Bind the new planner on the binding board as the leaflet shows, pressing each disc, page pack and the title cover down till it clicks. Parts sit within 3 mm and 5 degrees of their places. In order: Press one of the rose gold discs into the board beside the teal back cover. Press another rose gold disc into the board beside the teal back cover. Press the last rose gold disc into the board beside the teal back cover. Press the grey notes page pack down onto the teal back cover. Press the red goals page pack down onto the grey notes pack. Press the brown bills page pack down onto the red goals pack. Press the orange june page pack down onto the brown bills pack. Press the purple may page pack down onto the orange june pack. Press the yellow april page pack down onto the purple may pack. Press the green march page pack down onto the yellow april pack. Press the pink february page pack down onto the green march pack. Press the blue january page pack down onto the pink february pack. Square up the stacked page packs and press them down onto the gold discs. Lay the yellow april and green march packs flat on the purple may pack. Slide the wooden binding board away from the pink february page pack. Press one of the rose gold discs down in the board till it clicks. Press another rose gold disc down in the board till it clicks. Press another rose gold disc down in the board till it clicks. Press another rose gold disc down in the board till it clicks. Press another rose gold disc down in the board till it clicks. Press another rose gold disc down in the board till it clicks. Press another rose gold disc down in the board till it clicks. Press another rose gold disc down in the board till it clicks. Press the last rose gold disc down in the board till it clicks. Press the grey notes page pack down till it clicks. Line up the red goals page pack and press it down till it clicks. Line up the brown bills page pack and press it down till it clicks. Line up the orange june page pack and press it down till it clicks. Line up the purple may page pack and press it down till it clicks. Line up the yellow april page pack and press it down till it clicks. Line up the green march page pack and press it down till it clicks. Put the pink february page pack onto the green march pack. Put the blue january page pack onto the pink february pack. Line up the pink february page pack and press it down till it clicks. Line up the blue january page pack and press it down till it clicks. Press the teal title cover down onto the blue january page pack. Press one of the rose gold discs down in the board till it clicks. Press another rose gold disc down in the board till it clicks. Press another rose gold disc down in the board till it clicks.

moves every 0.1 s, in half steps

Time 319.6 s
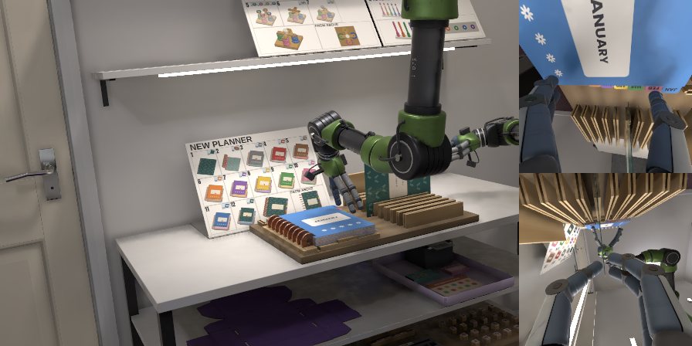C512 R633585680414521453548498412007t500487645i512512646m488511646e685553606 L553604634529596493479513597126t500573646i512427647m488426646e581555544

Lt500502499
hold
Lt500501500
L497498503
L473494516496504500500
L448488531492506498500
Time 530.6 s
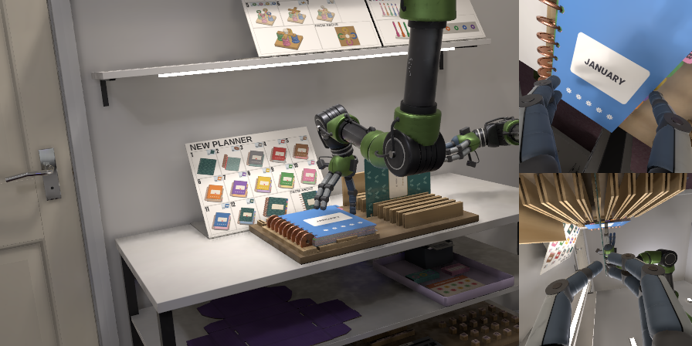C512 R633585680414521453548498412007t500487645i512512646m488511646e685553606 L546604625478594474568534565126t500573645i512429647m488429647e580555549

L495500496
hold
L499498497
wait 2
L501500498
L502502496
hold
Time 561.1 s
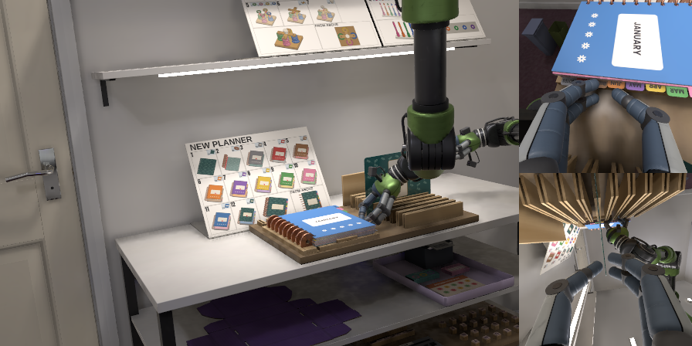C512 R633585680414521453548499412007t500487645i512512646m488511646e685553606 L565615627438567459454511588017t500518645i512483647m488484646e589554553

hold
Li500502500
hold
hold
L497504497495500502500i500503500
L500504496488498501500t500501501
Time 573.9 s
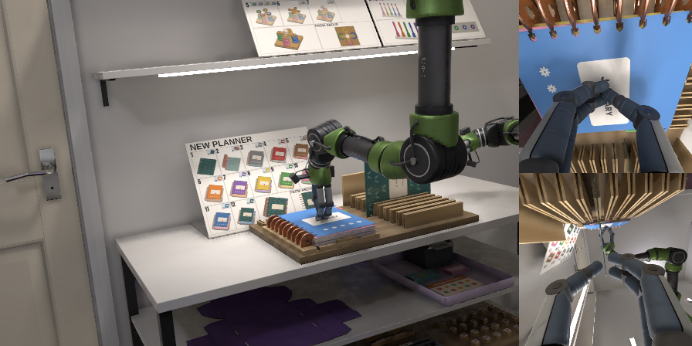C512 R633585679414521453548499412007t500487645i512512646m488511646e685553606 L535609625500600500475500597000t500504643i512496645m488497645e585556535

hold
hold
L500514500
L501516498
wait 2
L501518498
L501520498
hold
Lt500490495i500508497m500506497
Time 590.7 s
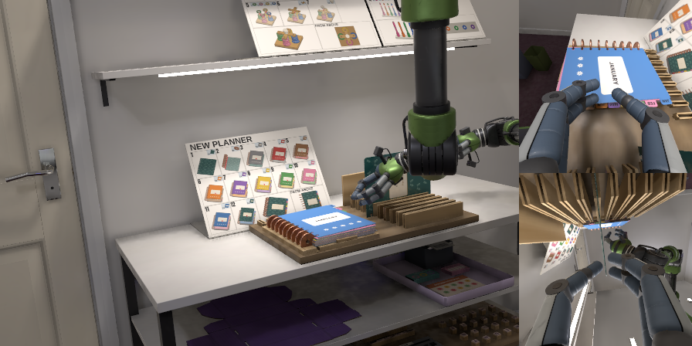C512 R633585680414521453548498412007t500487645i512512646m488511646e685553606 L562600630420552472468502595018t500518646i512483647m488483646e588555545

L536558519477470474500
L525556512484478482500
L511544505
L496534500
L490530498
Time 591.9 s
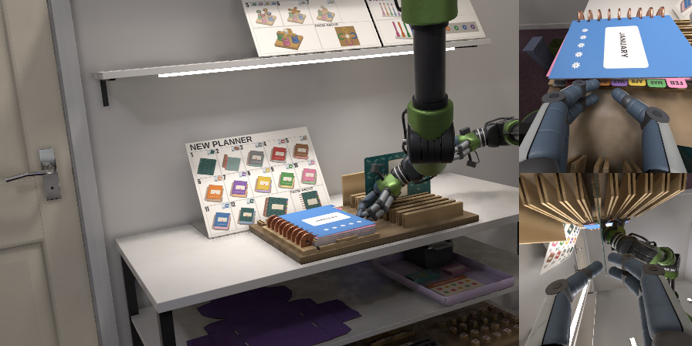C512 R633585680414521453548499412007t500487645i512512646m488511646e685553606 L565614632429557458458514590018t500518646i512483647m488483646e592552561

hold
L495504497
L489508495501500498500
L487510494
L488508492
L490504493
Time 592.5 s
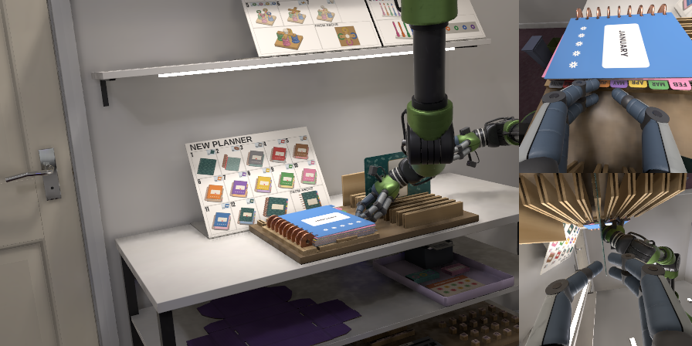C512 R633585680414521453548498412007t500487645i512512646m488511646e685553606 L563615632430557458458514590017t500518646i512483647m488483646e591552560

L492504494
hold
hold
hold
L494502495502498501500i500501500
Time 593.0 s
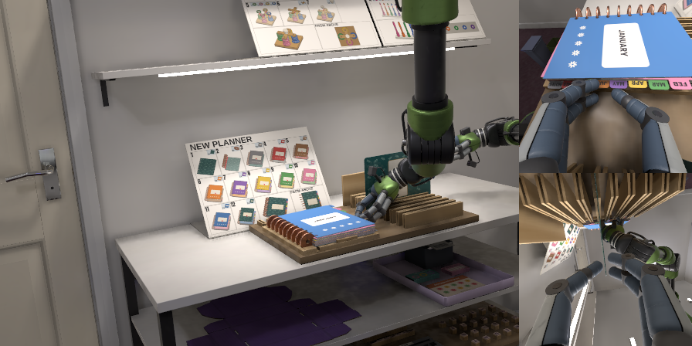C512 R633585680414521453548499412007t500487645i512512646m488511646e685553606 L563615632430557458458514590017t500517645i512483647m488483646e591552560

L494502495505498503500
L494502495507498503500
L494502495507498503500
L494502495505498503500
Lt500502500
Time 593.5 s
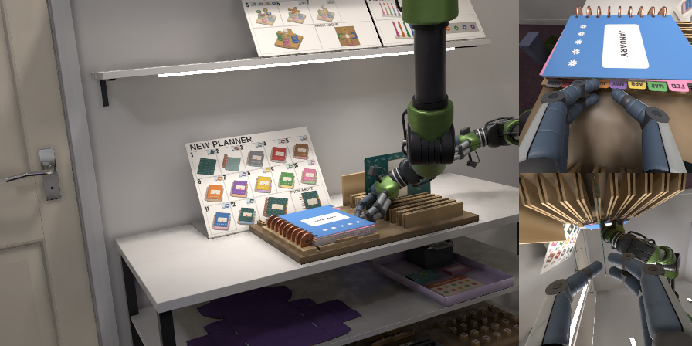C512 R633585680414521453548499412007t500487645i512512646m488511646e685553606 L563615632429557459457510590017t500517645i512483647m488483646e591553560

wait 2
Lt500502501i500502500
hold
L497502497
L503500497t500503501
L507498499
L511496496t500502501
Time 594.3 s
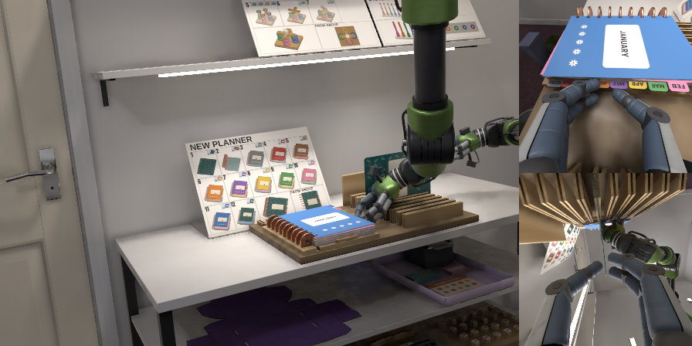C512 R633585680414521453548498412007t500487645i512512646m488511646e685553606 L563615632429557459456509589018t500519646i512484647m488483646e591552560

L511496490502494496500
L512496479499488493500t500499500
L511496472498482490500i500499500
L509498471498482490500
L504502478499488493500
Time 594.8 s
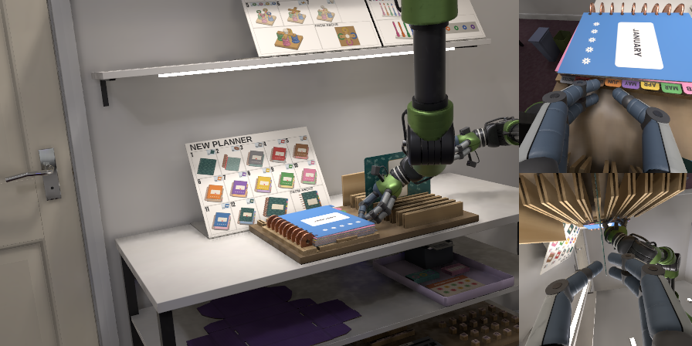C512 R633585680414521453548499412007t500487645i512512646m488511646e685553606 L566615628435560453450512586018t500519646i512484647m488483646e591553559

L496506485500494496500
L492506490
L490504493
L492502494t500499499
L492502494
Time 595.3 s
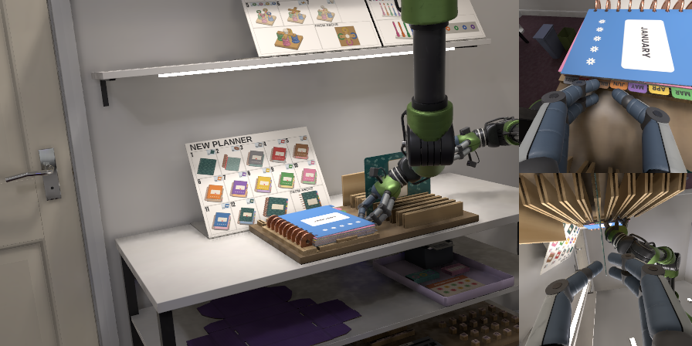C512 R633585680414521453548498412007t500487645i512512646m488511646e685553606 L565616627438561452448513584018t500518645i512483647m488483646e591553558

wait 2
Lt500500501
L495502496
Lt500501501
hold
L496502494502498501500
L496502494504498502500t500502501i500501500
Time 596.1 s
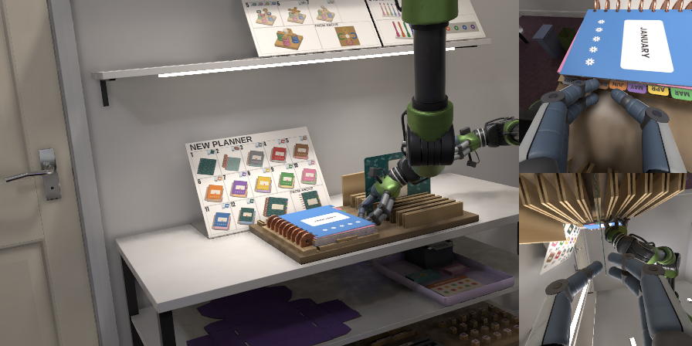C512 R633585680414521453548499412007t500487645i512512646m488511646e685553606 L565616627438561452448513584017t500516645i512483647m488483646e590553558

hold
L494500493504500502500
L494500495504500502500t500502501
Lt500503501i500501500
hold
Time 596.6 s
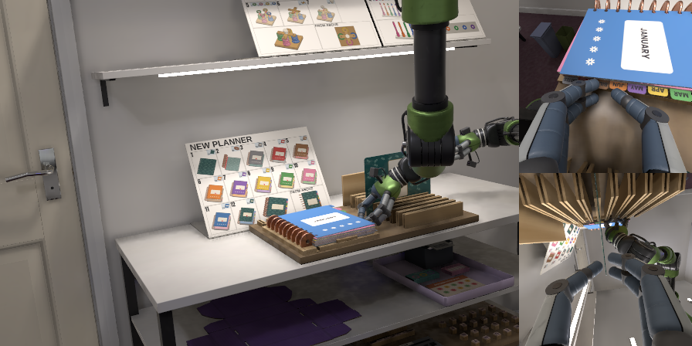C512 R633585680414521453548499412007t500487645i512512646m488511646e685553606 L565615627437562453448511585017t500517645i512483647m488483646e590553557

hold
L494502495504500502500
hold
L494500495505500503500i500502500
L494500495505498503500t500504501
hold
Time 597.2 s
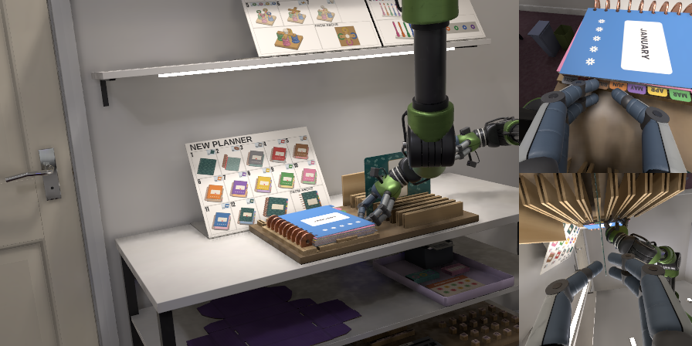C512 R633585680414521453548499412007t500487645i512512646m488511646e685553606 L565615627436562454448509585017t500517645i512483646m488483646e590553557

hold
Lt500503501
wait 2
L494500495504500502500
L494500495505500503500i500502501
L494500495507500503500
L494500495507498503500t500502501
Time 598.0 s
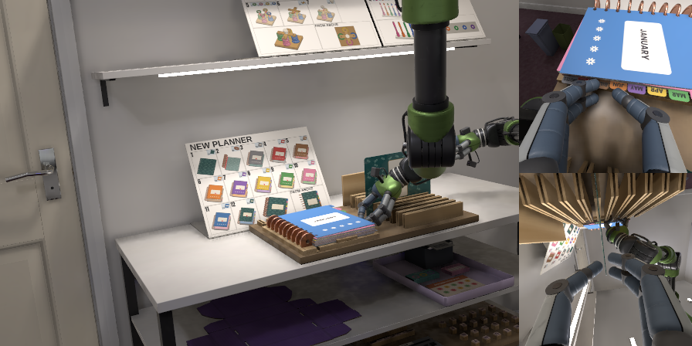C512 R633585680414521453548499412007t500487645i512512646m488511646e685553606 L565615627436563456448507585018t500518646i512483647m488483646e590553556

hold
hold
hold
L492502494498498499500i500502499
L492504494493498497500
L491504496489496495500
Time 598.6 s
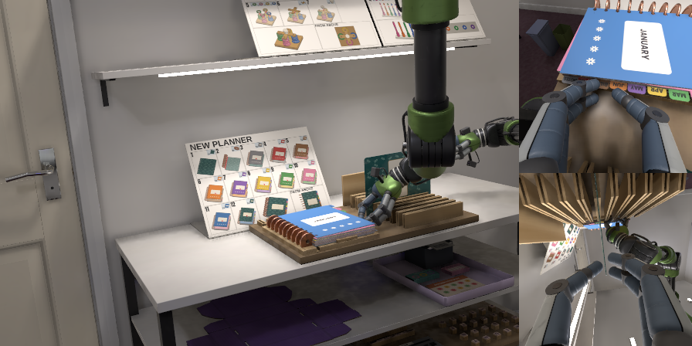C512 R633585680414521453548499412007t500487645i512512646m488511646e685553606 L565615627436562454448509585018t500518646i512484647m488483646e590553556

L491504496489496495500
hold
L493504492496498498500
hold
Lt500504501i500501499
Li500500499
Li500499500
L493504492496496498500
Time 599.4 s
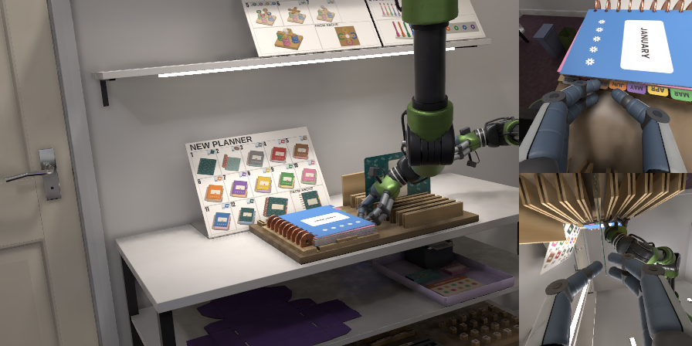C512 R633585680414521453548499412007t500487645i512512646m488511646e685553606 L565615627438562451447513584016t500517645i512485646m488483646e590553558

L493504492496492498500
L492502494502492501500
L493502492507494503500
L491500491513496506500t500504502
L491500491515496507500
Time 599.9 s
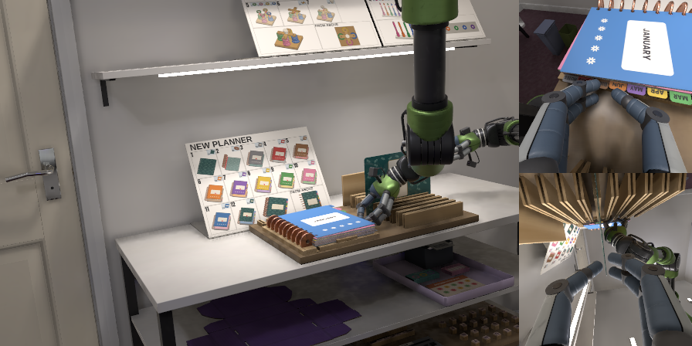C512 R633585680414521453548498412007t500487645i512512646m488511646e685553606 L565615627439563451444509582016t500517645i512484646m488483646e591553559

Lt500505502i500499501
hold
hold
Li500498501
hold
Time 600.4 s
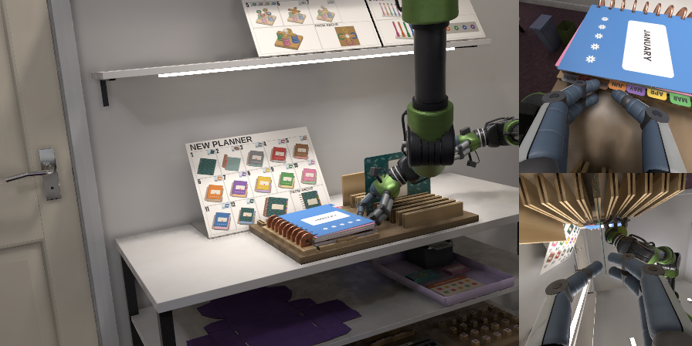C512 R633585680414521453548498412007t500487645i512512646m488511646e685553606 L565615627438563453443506582016t500517645i512484646m488483646e590553558

hold
hold
L494502493497500501500t500506502
L494504493496502500500i500498501
L494504493494504499500
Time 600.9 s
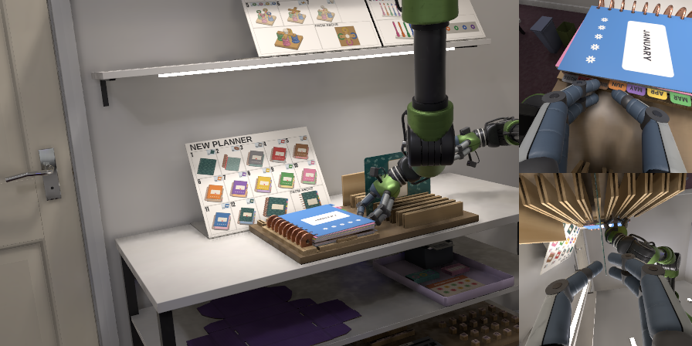C512 R633585680414521453548498412007t500487645i512512646m488511646e685553606 L565615627438563453444507583017t500517645i512484647m488483646e590553558

L494504493493504497500
L494504493493504497500i500498500
L496506494493504497500i500500499
L496506494493504497500
L498506495493504497500
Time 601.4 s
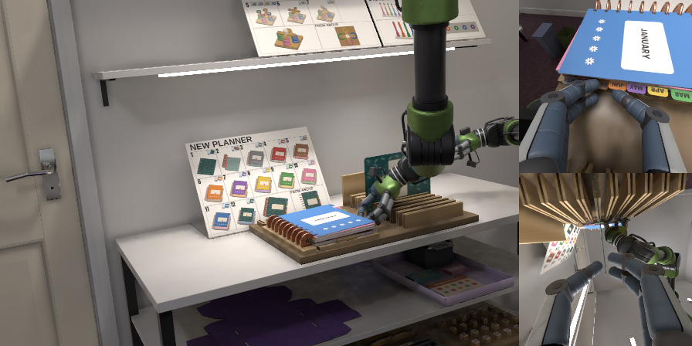C512 R633585680414521453548499412007t500487645i512512646m488511646e685553606 L565615627437561452447512584018t500518646i512483646m488483646e590553558

L500506496i500501500
L503504497496502498500
L507500499t500505501
L509498500
hold
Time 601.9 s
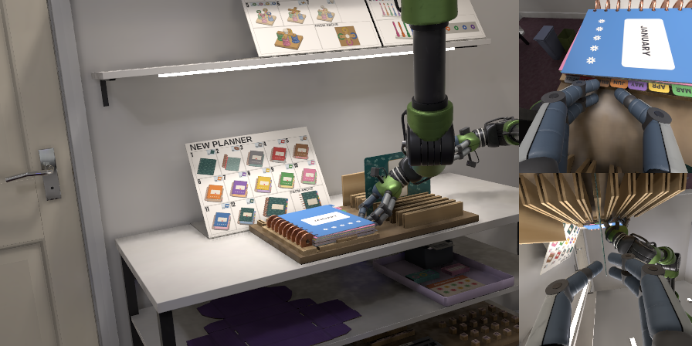C512 R633585680414521453548498412007t500487645i512512646m488511646e685553606 L566615627437561451448514584022t500522647i512484646m488483646e591553559

Lt500498499
Lt500496499
Lt500496499
hold
L499498502
L496494509499506502500t500499500
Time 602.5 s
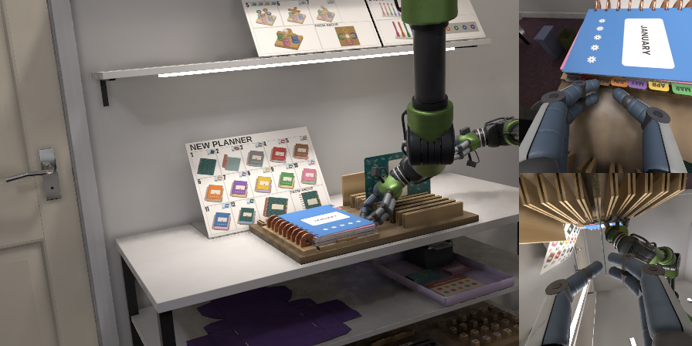C512 R633585680414521453548499412007t500487645i512512646m488511646e685553606 L567615627437561451448514584018t500518646i512484646m488483646e591553559

L493490519498512504500
L493486525495518506500
L493486525495518506500
L491490516
L489494504499506502500
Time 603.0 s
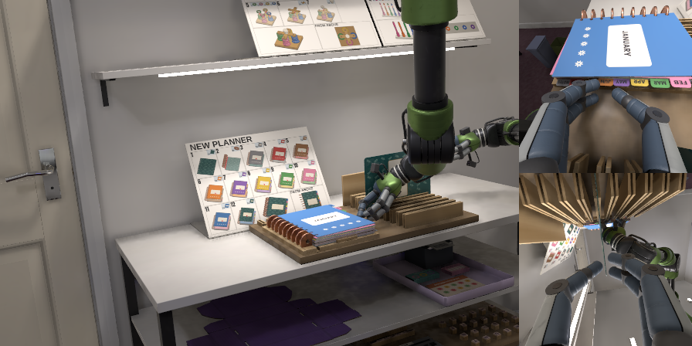C512 R633585680414521453548498412007t500487645i512512646m488511646e685553606 L565613632430557456457515589017t500518646i512484646m488483646e592552561

L488498497
L489498495
L492498494
hold
L500500496
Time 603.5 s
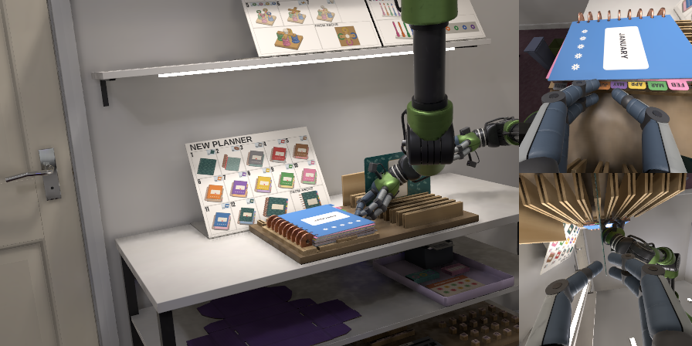C512 R633585680414521453548498412007t500487645i512512646m488511646e685553606 L564613632430557457458515589017t500518646i512484646m488483646e591553559

L503500499
L504500500
L503498499502500501500
hold
hold
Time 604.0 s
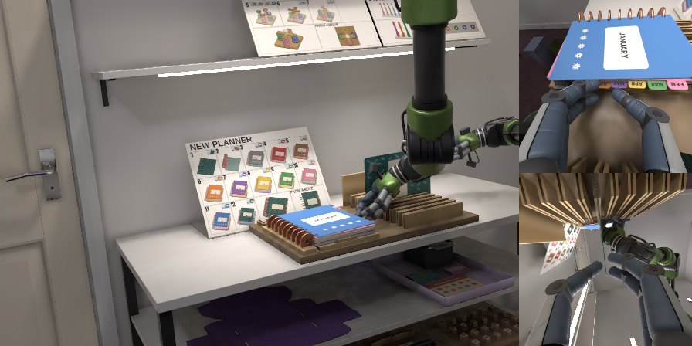C512 R633585680414521453548498412007t500487645i512512646m488511646e685553606 L564613632430557457457514589018t500518646i512484646m488483646e591552560

hold
L502484490t500509499i500491500m500492500
L503470484502502501500t500520499i500483500m500483500
L490452482513508506500t500531498i500476500m500476500
L474442486525516514500t500538496i500473500m500473500
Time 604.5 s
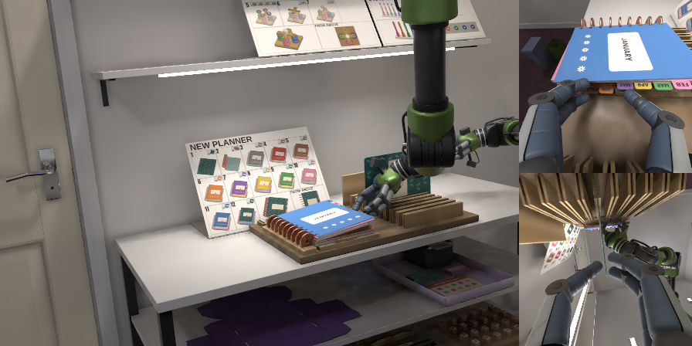C512 R633585680414521453548498412007t500487645i512512646m488511646e685553606 L564608630428558461460511591058t500540645i512465647m488465647e590554556

L462440487534520518500t500542494i500472500m500472500
L454442485537522524500t500541494i500473500m500474500
L448452483537518524500t500537492i500477499m500480500
L448456485540518523500t500526493i500481498m500484499
L449460486538520522500t500497504i500486498m500488499
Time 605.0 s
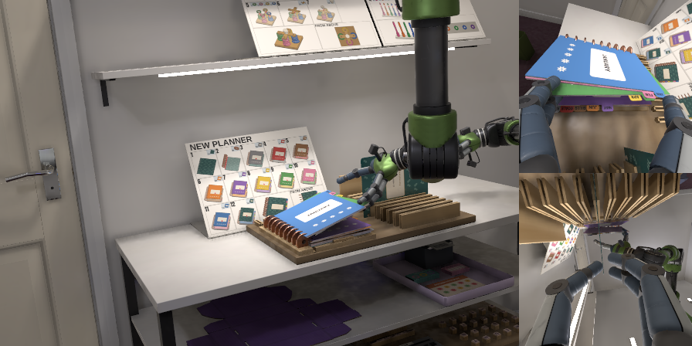C512 R633585680414521453548498412007t500487645i512512646m488511646e685553606 L556595630416553487473480594126t500591636i512427645m488429646e586556539

L442468482538524522500t500485509i500490499m500492499
L440468486540530518500t500484508i500497500
L437472489539534516500t500491504i500503502m500504502
L431478492536540508500i500509504m500511505
L424484498534544502500i500515507m500517508
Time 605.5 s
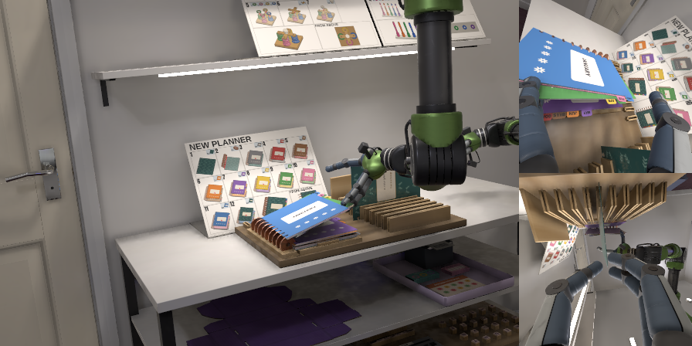C512 R633585679414521453548499412007t500487645i512512646m488511646e685553606 L545588627412545515492455589126t500573646i512407636m488407636e583555522

L416494501530546492500t500499500i500521510m500525511
L410500505527548484500i500529514m500532514
L413504502521546474500i500526510m500529510
L419504504517542468500i500525508m500535513
L416516505510538463500i500525507m500538514
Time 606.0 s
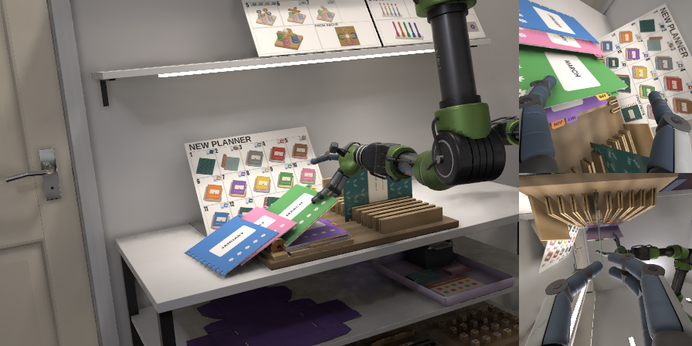C512 R635584678414520453548499412007t500487645i512512646m488511646e685553606 L532585626425551542505442581126t500573646i512430646m488417640e591551508

L417520513504536458500i500521506m500539513
L492502518500502500500m500532509
Li500502502
Li500497500
Li500492499m500518505
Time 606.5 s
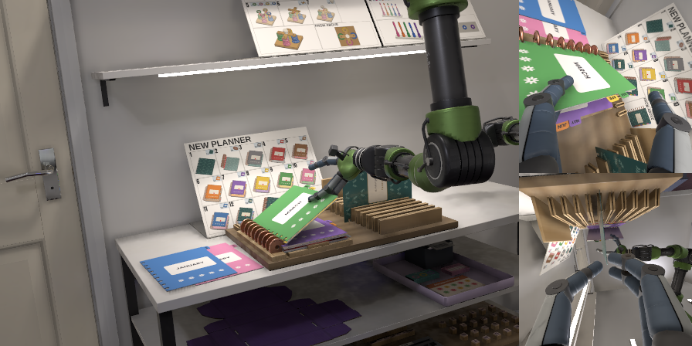C512 R632585680414521453548498412007t500487645i512512646m488511646e685553606 L531587625420550534502447585111t500573646i512446651m488444650e589552508

Li500488498m500512503
L497494505i500485497m500504502
L497498501i500482496m500501501
Li500480494m500498500
L500504500i500478493m500497499
